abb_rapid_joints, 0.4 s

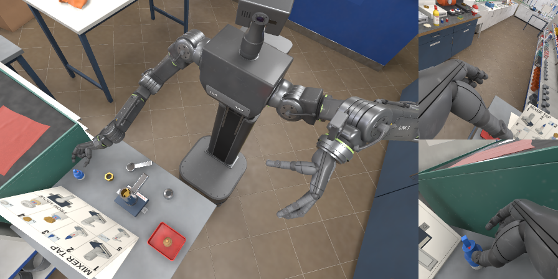R joints 9 35 -16 84 -20 -44 137, 593 -415 81, 81 16 -56, 19 -98 -1, 25, tips 13 13 105, 13 65 105, 5 37 62, -8 34 55, -18 33 50. L joints 7 115 34 119 103 -62 116, 449 256 628, 50 -68 -54, -71 -68 21, 81, tips 13 10 103, 18 -89 104, 3 -89 105, -11 -90 102, -24 -88 86. Torso joints 812. Base. Camera 654 175 1049, -45 -18 -88, -55 83 11
T_ROB_R: MoveAbsJ [8.8,34.7,-15.8,83.6,-20.5,-44.1,136.8], vmax, fine, tool0;
T_ROB_R: g_MoveTo 25.4;
T_ROB_R: Set_thumb [12.7,13.0,104.6];
T_ROB_R: Set_index [12.9,65.4,105.5];
T_ROB_R: Set_middle [5.3,36.6,62.3];
T_ROB_R: Set_ring [-8.3,34.0,55.4];
T_ROB_R: Set_little [-18.0,32.6,49.7];
T_ROB_L: MoveAbsJ [7.2,114.8,34.5,119.1,102.6,-62.2,115.6], vmax, fine, tool0;
T_ROB_L: g_MoveTo 80.6;
T_ROB_L: Set_thumb [12.7,10.3,103.3];
T_ROB_L: Set_index [17.8,-89.0,104.3];
T_ROB_L: Set_middle [3.3,-89.5,105.3];
T_ROB_L: Set_ring [-10.6,-90.1,102.1];
T_ROB_L: Set_little [-23.6,-87.9,85.7];
Set_torso [812.3];
Set_base [0.0,0.0,0.0];

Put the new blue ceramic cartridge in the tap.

T_ROB_R: MoveAbsJ [16.3,29.8,-18.4,71.8,-24.1,-40.4,137.7], vmax, fine, tool0;
T_ROB_R: g_MoveTo 25.6;
T_ROB_R: Set_thumb [12.8,13.6,104.6];
T_ROB_R: Set_index [12.9,65.0,105.5];
T_ROB_R: Set_middle [5.3,36.6,62.4];
T_ROB_R: Set_ring [-8.4,34.2,55.5];
T_ROB_R: Set_little [-17.3,32.6,49.1];
T_ROB_L: MoveAbsJ [7.2,114.8,34.5,119.1,102.7,-62.2,115.5], vmax, fine, tool0;
Set_base [-0.1,0.1,0.0];
